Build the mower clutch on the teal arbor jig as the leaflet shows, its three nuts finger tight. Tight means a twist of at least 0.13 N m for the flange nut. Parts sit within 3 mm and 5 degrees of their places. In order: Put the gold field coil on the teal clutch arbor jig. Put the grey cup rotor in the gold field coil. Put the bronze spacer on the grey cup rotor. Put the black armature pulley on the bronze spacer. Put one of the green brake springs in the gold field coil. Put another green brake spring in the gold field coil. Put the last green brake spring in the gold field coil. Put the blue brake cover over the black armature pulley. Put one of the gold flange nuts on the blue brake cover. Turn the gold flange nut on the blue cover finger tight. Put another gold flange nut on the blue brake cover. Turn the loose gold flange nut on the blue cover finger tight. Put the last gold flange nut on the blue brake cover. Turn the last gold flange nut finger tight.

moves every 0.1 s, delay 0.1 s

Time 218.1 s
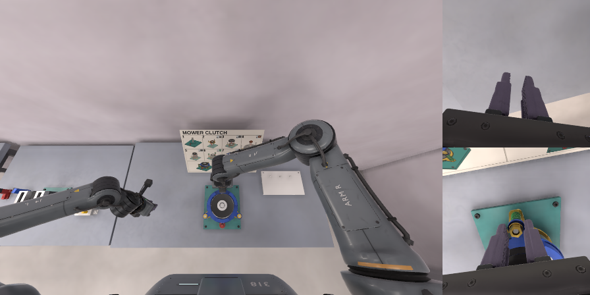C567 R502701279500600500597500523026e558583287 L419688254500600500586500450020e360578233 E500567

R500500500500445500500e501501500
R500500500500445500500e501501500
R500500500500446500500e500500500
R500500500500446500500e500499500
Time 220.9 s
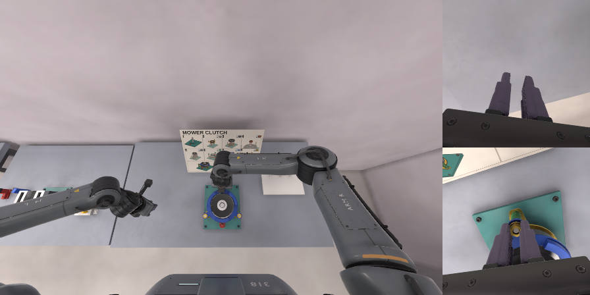C567 R502701278500600500598500481016e570605279 L419688254500600500586500450020e360577233 E500567

R500500501500550500500e500500500
R501500501500550500500e500501500
R501500501501551500500e500500500
R501500501501551500500e499497501
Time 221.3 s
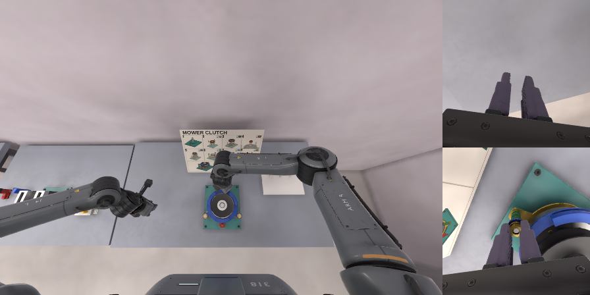C567 R502701278500600500549500413016e571605279 L419688254500600500586500450020e360577233 E500567

R501500501500551500500e499498501
R501500501500551500500e499500500
R501500501500550500500e500502499
R501500501500550500500e499500500
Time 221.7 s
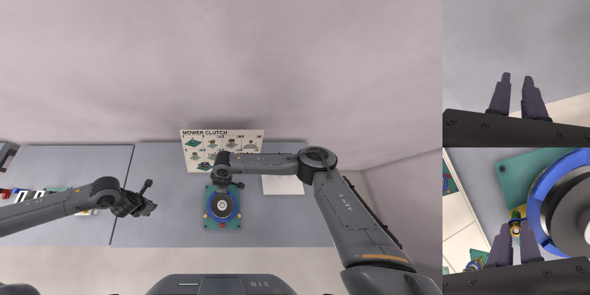C567 R502701279500600500474500403016e570605279 L419688254500600500586500450020e360578233 E500567

R501500500500551500500e499500500
R501500500500551500500e499500500
R501500500500549500500e500501500
R501500500500544500500
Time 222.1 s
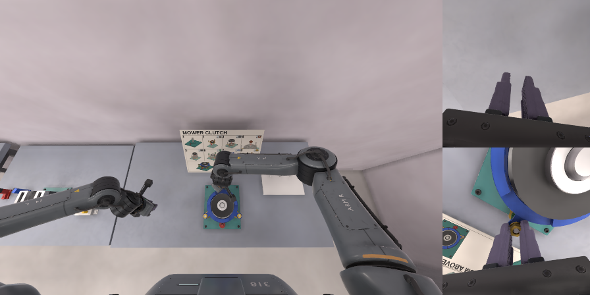C567 R502701279500600500414500448016e571605279 L419688254500600500586500450020e360577233 E500567

R501500500500537500510
R501500500500522500500
R500500500500508500500
R500500500500502500500
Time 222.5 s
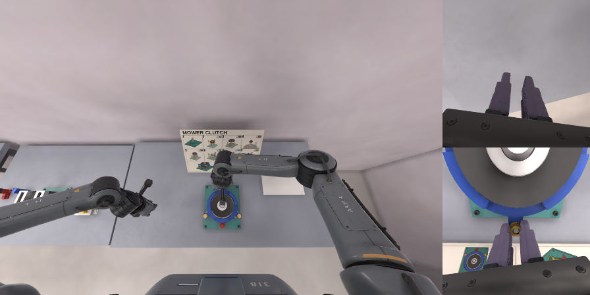C567 R502701279500600500402500482016e571608277 L419688254500600500586500450020e360577233 E500567

hold
hold
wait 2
R500500500500481500500
R500500500500461500500e495487507
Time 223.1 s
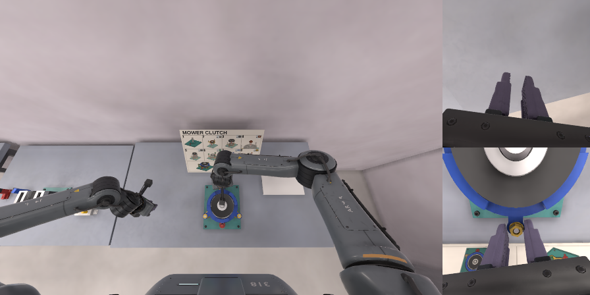C567 R502701279500600500402500479026e571608277 L419688254500600500586500450020e360577233 E500567

R500500500500452500500
R500499500500448500500
R501500500500446499500e493484509
R500500500500446500500
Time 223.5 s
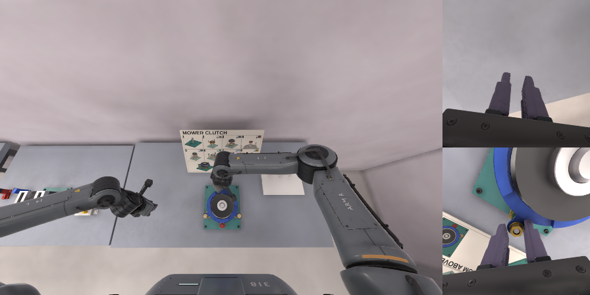C567 R502701279500600500443500418026e569601281 L419688254500600500586500450020e360578233 E500567

R499500500500445500500
R500500500500445500500e490481508
R500500500499446500500
R500499500500446500500
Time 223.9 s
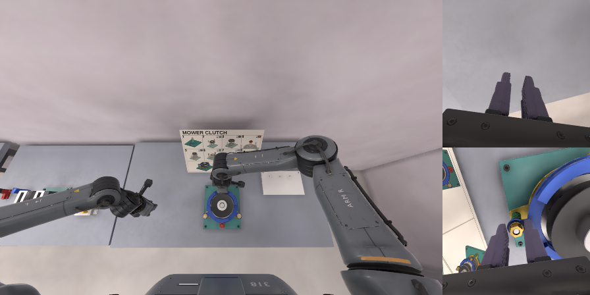C567 R502701279500600500523500403026e565593284 L419688254500600500586500450020e360577233 E500567

R501499500500446500500
R500500500500445500500e486481505
R500500500500445500500
R500500500500446500500e489486503
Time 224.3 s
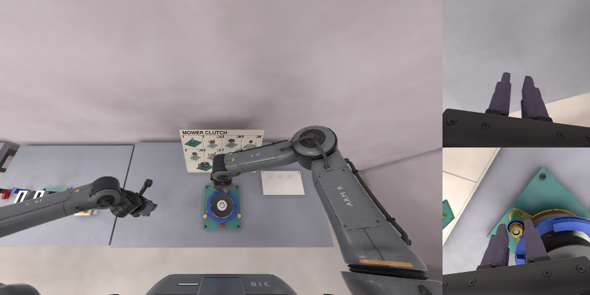C567 R502701279500600500587500451026e559585287 L419688254500600500586500450020e360578233 E500567

R501500500500446500500e493491502
R500499500500445500500e498496501
R500500500500446500500e502501500
R500500500500446500500e500503499
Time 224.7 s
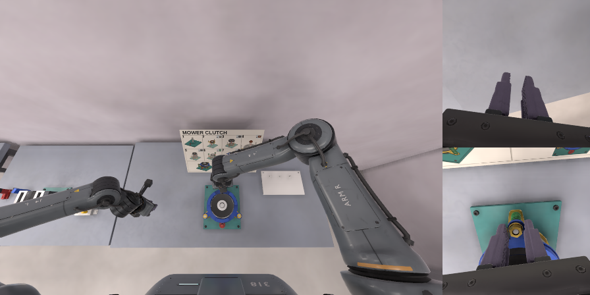C567 R502701279500600500595500532026e558583287 L419688254500600500586500450020e360577233 E500567

R500500500500445500500e499500500
R500500500500445500500e499499500
R500500500500446500500e499500500
R500500500500446500500e500500500
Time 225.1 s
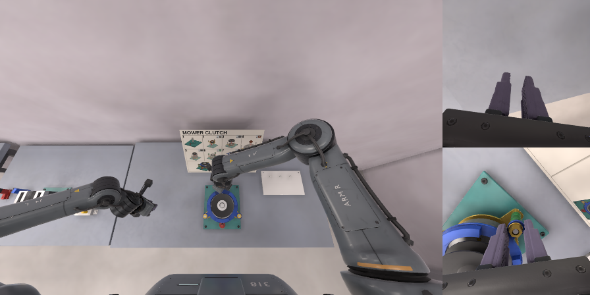C567 R502701279500600500540500592026e558583287 L419688254500600500586500450020e360578233 E500567

R500500500500445500500e501501500
R500500500500446500500e503501500
R500500500500452500500e500500500
R500500500500460499474e499499500
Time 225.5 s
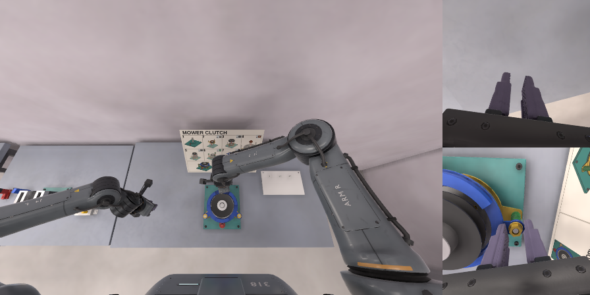C567 R502701279500600500461500592026e558583287 L419688254500600500586500450020e360577233 E500567

R500500500500476500500
R500500500500493500500
hold
R499500500500504500500
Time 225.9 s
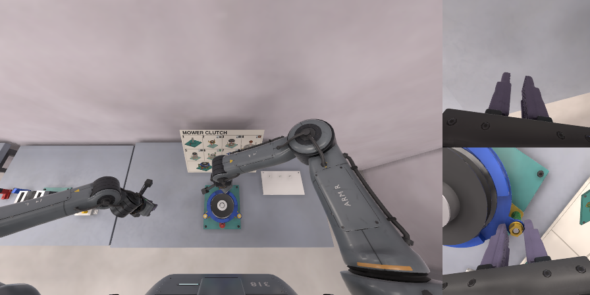C567 R502701279500600500436500577017e558583287 L419688254500600500586500450020e360578233 E500567

R499500500500518500500
R499500500500533500500
R499500500500543500500
R499500500500549500500
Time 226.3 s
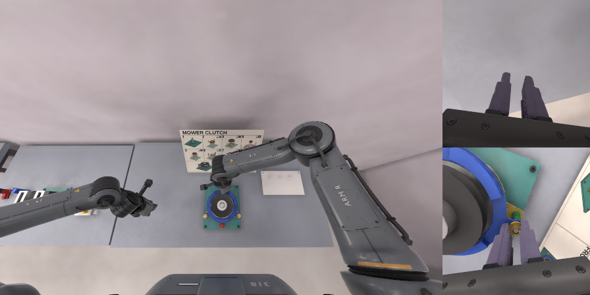C567 R502701279501600500466500594016e561587286 L419688254500600500586500450020e360578233 E500567

R499500500500551501500
R499500501500551501500
R499500501500551500500
R499500501500551500500
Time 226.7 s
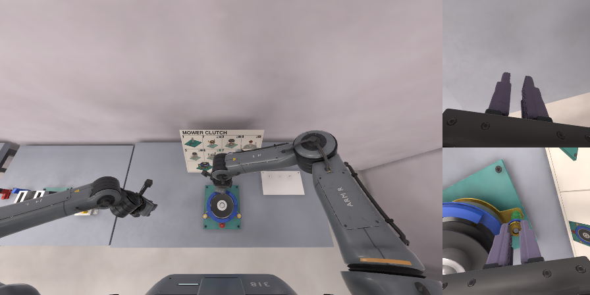C567 R502701278501600500533500595016e565593284 L419688254500600500586500450020e360577233 E500567

R499500501501551500500
R499500501501551500500
R500500501501551500500
R500500502501551500500
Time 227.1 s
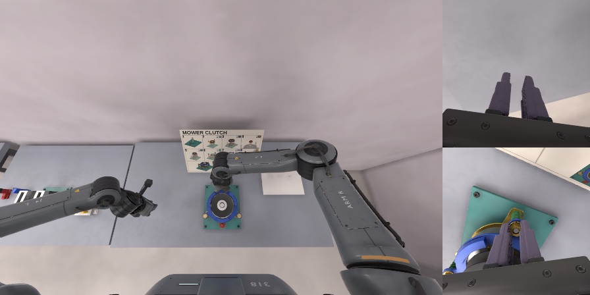C567 R502701278501600500594500535016e569603280 L419688254500600500586500450020e360577233 E500567

R500500502501551500500
R500500502501551500500e502503498
R500500502501551500500e501500500
R501500502501551500500e500499501
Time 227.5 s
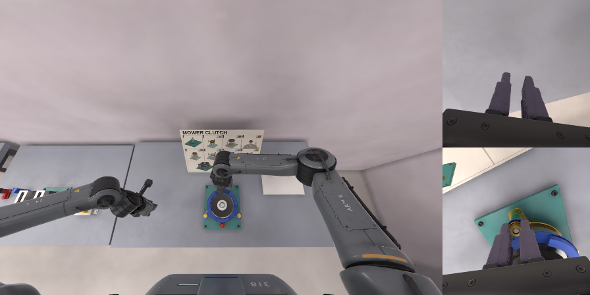C567 R502701278500600500591500459016e570606278 L419688254500600500586500450020e360578233 E500567

R501500502501551500500e500499501
R501500501500551500500e500498501
R501500501500551500500e501500500
R501500501501549500500e500499500
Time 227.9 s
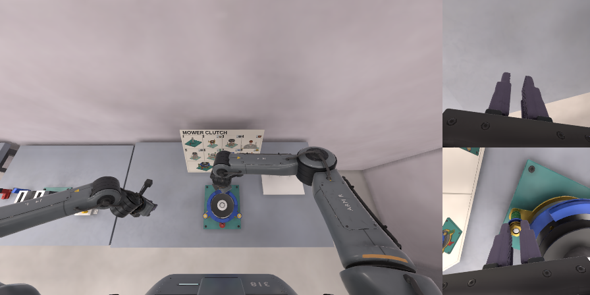C567 R502701278500600500545500411016e570605279 L419688254500600500586500450020e360577233 E500567

R501500501501542500500
R501500501500535500500e499499501
R501500501500531500500e498496503
R501500500500530499500
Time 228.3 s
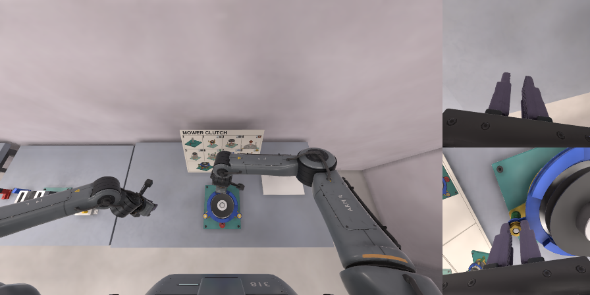C567 R502701279500600500477500403016e570605279 L419688254500600500586500450020e360577233 E500567

R501500500500527499500
R501500500500523500500e501500500
R501500500500514500500
hold
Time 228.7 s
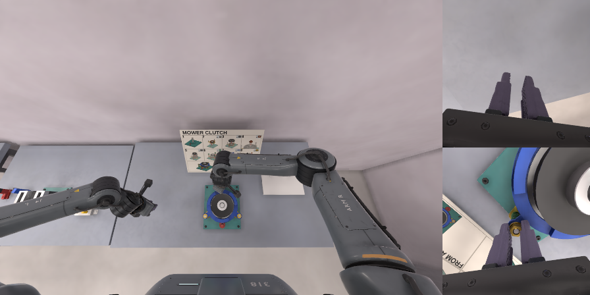C567 R502701279500600500444500417018e570606278 L419688254500600500586500450020e360577233 E500567

R500500501
hold
R500500501500501500510
hold
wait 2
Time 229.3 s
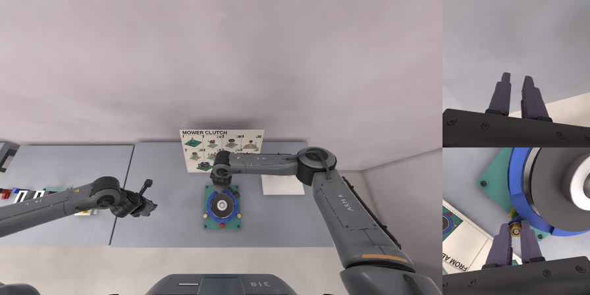C567 R502701279501600500443500418018e570606279 L419688254500600500586500450020e360577233 E500567

hold
hold
R500498499
R502485499e502483508
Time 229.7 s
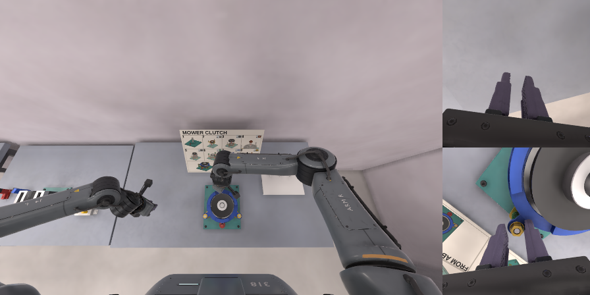C567 R502701279500600500443500418027e570606278 L419688254500600500586500450020e360577233 E500567

R506472498e504467515
R516472496e513466513
R526479491500500500500e526483503
R537487487e539495494
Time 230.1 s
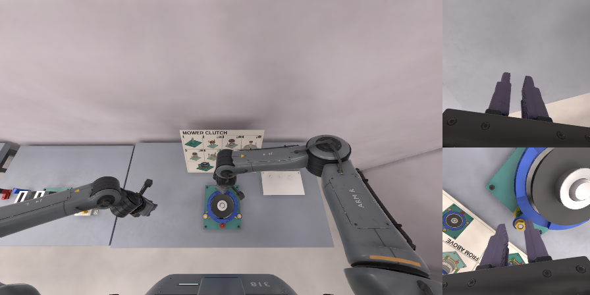C567 R509690276500600500443500418027e577594283 L419688254500600500586500450020e360578233 E500567

R545492485
R548494484
R548495484
R548495484
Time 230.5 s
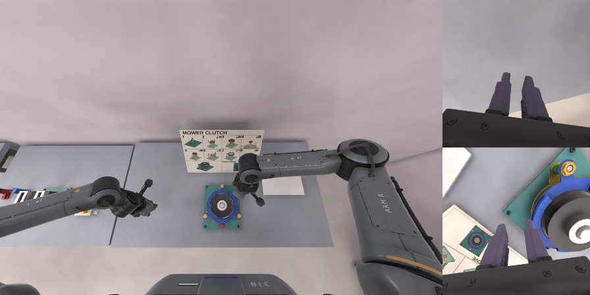C567 R527687270500600500443500418027e592593279 L419688254500600500586500450020e360578233 E500567

R549495484
R549494484e547486473
R548494484500499500500
R548495484
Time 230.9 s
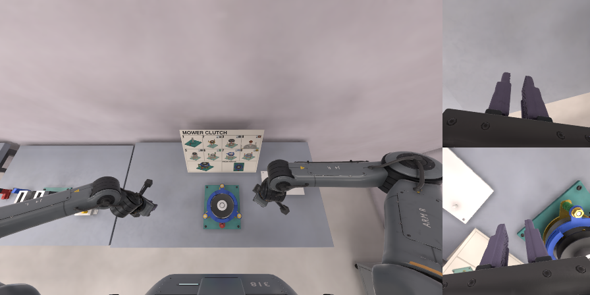C567 R551684262500600500443500418027e619587264 L419688254500600500586500450020e360577233 E500567

R548495484
R546495484
R543497486
R533504489
